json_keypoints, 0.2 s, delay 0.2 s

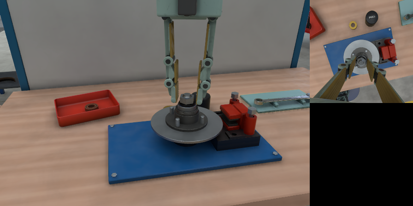R 651 -457 141, 0 0 -100, -38 -92 0, 42. Camera 144 -305 372, 89 -14 -44, -16 -99 -3
{"arm": {"points": [651.2, -457.0, 261.2, 663.0, -427.8, 141.2, 639.3, -485.5, 141.1]}}

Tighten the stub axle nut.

{"arm": {"points": [651.1, -456.8, 260.7, 649.2, -425.4, 140.8, 652.7, -487.7, 140.6]}}
